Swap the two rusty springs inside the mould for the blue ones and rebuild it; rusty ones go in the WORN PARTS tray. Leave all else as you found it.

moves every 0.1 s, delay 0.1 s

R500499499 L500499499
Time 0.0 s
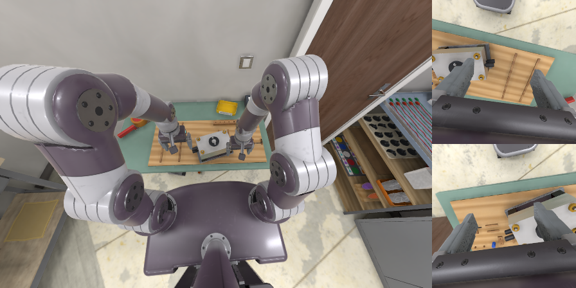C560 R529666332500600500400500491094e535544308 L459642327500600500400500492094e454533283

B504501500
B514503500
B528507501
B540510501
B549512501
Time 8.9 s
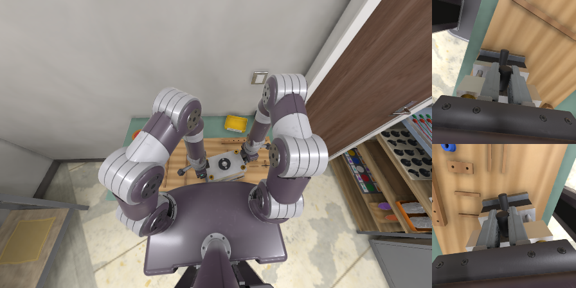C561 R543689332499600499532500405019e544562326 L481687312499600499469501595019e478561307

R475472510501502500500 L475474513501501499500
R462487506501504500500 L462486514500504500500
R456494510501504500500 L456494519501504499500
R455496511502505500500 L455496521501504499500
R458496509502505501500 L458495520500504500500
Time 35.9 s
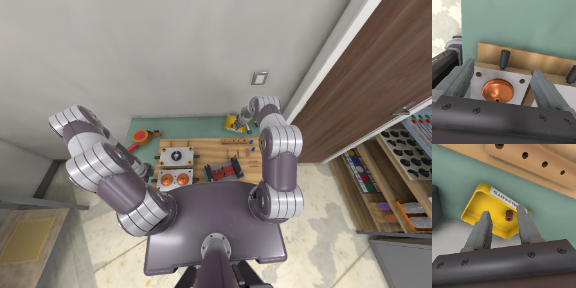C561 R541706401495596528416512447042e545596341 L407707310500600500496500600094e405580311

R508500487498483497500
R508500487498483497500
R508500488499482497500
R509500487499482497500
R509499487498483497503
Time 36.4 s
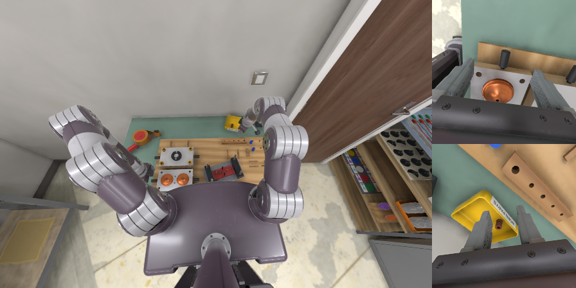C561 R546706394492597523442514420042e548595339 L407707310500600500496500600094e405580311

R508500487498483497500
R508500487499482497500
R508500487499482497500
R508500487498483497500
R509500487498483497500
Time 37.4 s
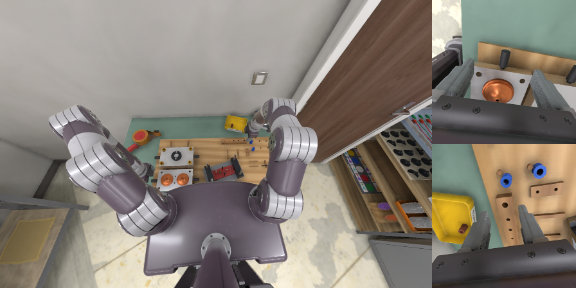C560 R554707381491599511507512401048e554593335 L407707310500600500496500600094e405580311

R509500487498483497500
R509500487499482497500
R509499487499482497500
R509499487498483497503
R509500487498483497500
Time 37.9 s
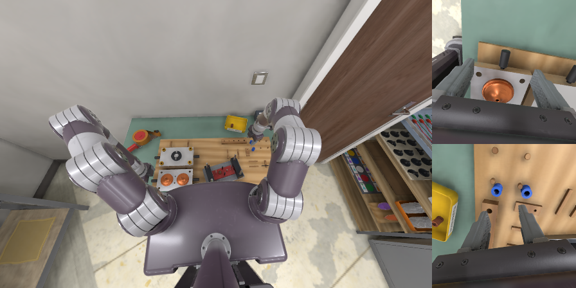C560 R559707374493600506537508407048e557591333 L407707310500600500496500600094e405580311

R509500487499483497500
R509500488499483497500
R508500488498484497500
R508500488498485498500
R507499490499487498500
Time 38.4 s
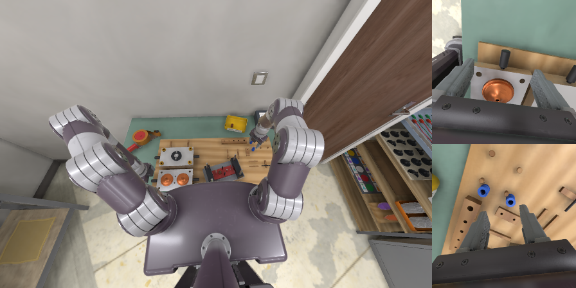C560 R563707368497600502565503424051e558590332 L407707310500600500496500600094e405580311

R505499493500490498500
R503500495500493499500
R502500497
hold
hold
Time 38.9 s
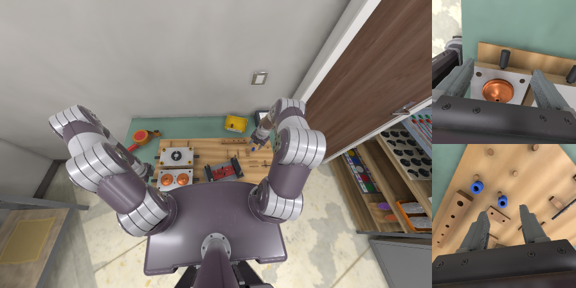C560 R566707365499600501577501436051e559589331 L407707310500600500496500600094e405580311

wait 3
R500500499
hold
R500499499
hold
hold
R499502503500502500500
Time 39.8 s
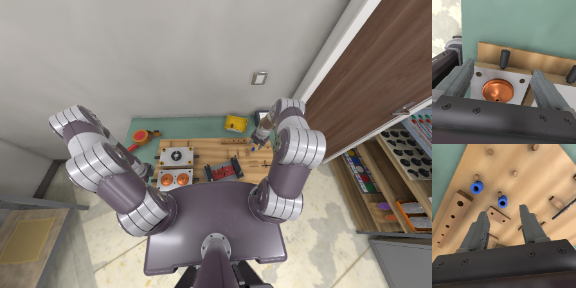C560 R566708365499600501577501436051e559589331 L407707310500600500496500600094e405580311

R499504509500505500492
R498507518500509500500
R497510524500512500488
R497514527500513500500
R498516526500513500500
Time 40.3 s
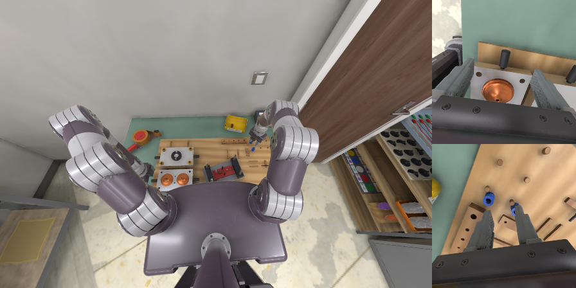C560 R564712374500600500566500425037e558595335 L407707310500600500496500600094e405580311

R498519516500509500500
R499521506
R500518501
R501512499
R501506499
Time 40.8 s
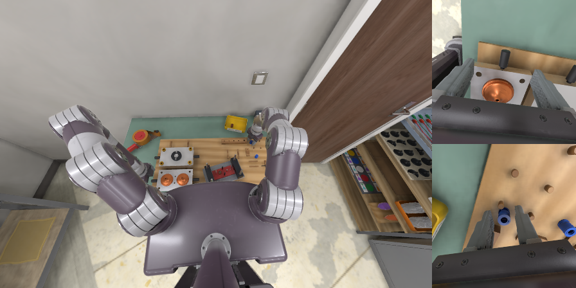C561 R563722380500600499558499419037e557609339 L407707310500600500496500600094e405580311

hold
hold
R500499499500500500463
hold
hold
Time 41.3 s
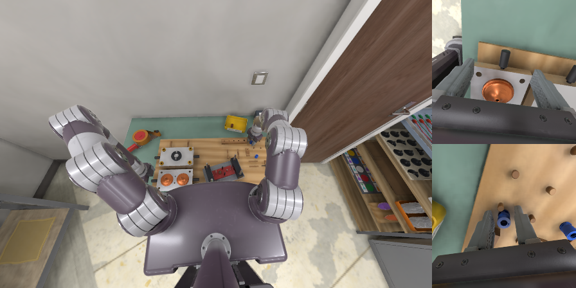C560 R564723380500600499558500419021e557611339 L407707310500600500496500600094e405580311

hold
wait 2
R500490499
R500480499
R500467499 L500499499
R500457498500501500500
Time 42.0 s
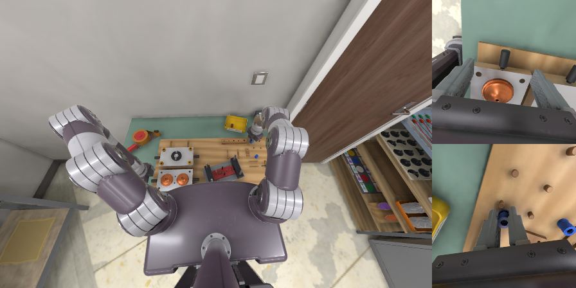C561 R563719380500600500558500419019e557606338 L407707310500600500496500600094e405580311

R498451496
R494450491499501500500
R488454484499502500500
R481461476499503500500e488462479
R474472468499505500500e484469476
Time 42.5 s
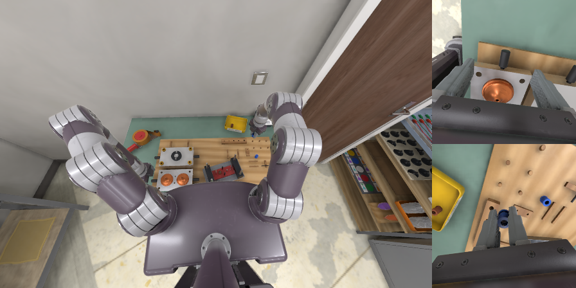C560 R562697378500600501557500418019e555583332 L407707310500600500496500600094e405580311

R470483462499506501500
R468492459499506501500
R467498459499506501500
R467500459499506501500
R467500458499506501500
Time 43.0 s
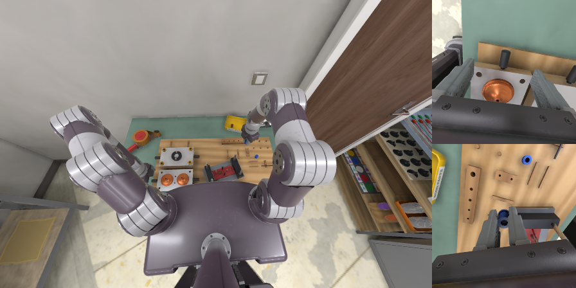C560 R545687357500600501547500412019e545570320 L407707310500600500496500600094e405581312

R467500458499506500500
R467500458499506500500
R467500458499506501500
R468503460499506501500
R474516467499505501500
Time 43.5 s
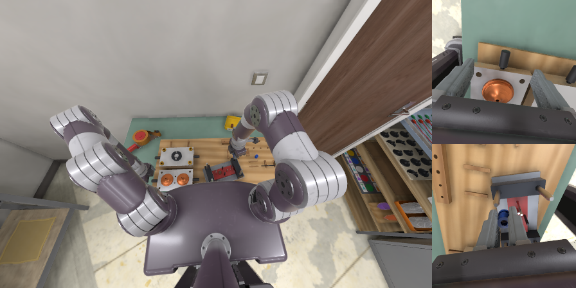C560 R529687338501600500538500408019e534565310 L407707311500600500496500600094e405581312

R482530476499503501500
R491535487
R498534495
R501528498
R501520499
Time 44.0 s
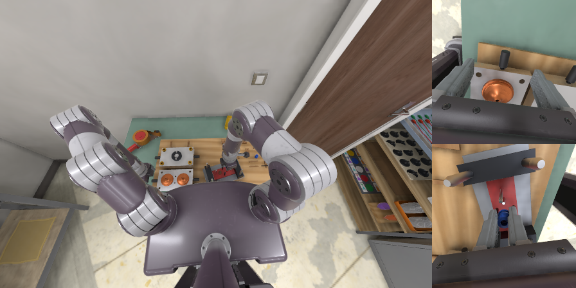C560 R518701325501600499533499405019e525576312 L407707311500600500496500600094e405581312

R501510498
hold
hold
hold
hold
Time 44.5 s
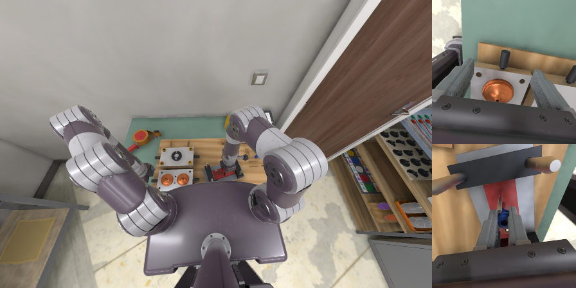C560 R518707325500600499533499405019e524581314 L407707311500600500496500600094e405581312

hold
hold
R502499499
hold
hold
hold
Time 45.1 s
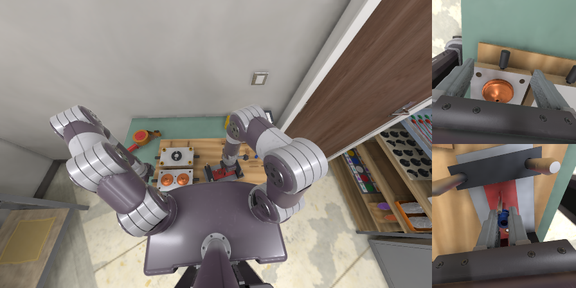C560 R519707325500600499533499405019e524581314 L407707311500600500496500600094e405581312

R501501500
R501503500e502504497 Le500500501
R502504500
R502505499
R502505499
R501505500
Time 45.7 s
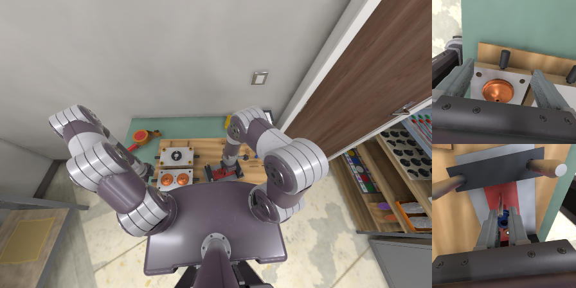C560 R519708325500600499533499405019e524583314 L407707310500600500496500600094e405580312

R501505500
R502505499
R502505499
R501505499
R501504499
